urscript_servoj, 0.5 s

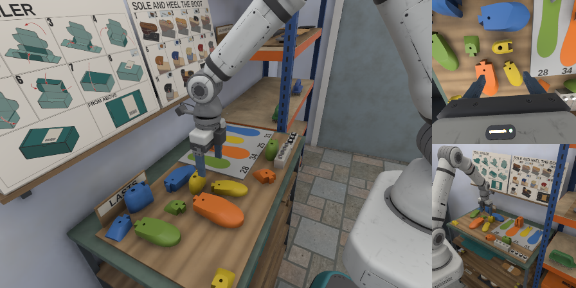R joints -24 28 107 -1 43 11, 530 209 129, 4 0 -100, 25 -97 1, 84. Torso joints 482. Base. Camera 145 565 501, 61 -61 -51, -73 -68 -7
servoj([-0.4238, 0.4862, 1.8745, -0.0221, 0.7495, 0.1910])
rq_move(60)
set_torso([0.482])
set_base([0.000, 0.000, 0.0000])

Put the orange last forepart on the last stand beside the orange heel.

servoj([-0.5555, 0.5503, 1.9517, 0.0053, 0.6400, 0.3043])
